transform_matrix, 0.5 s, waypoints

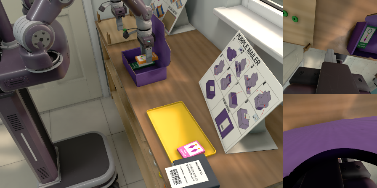R 498 -5 109, 1 0 -100, 4 -100 0, 55. L 440 269 152, 0 0 -100, 5 -100 0, 0. Base. Camera 180 -1038 793, 20 74 -65, 95 -31 -7
right matrix: 0.999 0.044 0.011 0.498 0.044 -0.999 -0.004 -0.005 0.011 0.004 -1.000 0.109; gripper: 0.055
left matrix: 0.999 0.047 0.000 0.440 0.047 -0.999 -0.004 0.269 0.000 0.004 -1.000 0.152; gripper: 0.000
base: 0.000 0.000 0.000

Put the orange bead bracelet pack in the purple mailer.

right matrix: 0.999 0.044 0.011 0.499 0.044 -0.999 -0.004 -0.005 0.010 0.005 -1.000 0.057; gripper: 0.045
left matrix: 0.999 0.047 0.000 0.440 0.047 -0.999 -0.003 0.269 0.000 0.003 -1.000 0.152
